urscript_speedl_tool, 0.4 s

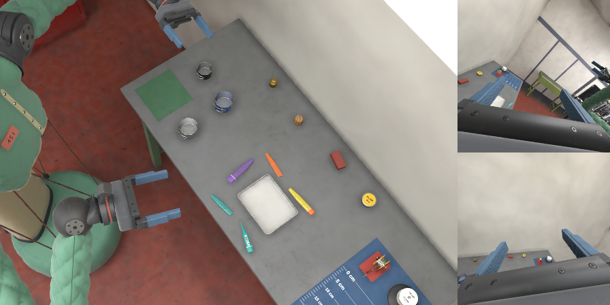R -85 1158 349, 95 8 29, 30 -41 -87, 110. L -43 1347 878, 59 8 -80, -71 -43 -56, 110. Camera 1949, 4 93 36, 100 -4 0

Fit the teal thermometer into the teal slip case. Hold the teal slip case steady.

speedl(in_tool([-0.183, -0.068, 0.078, 0.39, -0.12, -0.13]), a=5) # right
rq_move(27) # right
speedl(in_tool([-0.136, -0.033, 0.097, 0.10, -0.27, 0.09]), a=5) # left
rq_move(31) # left
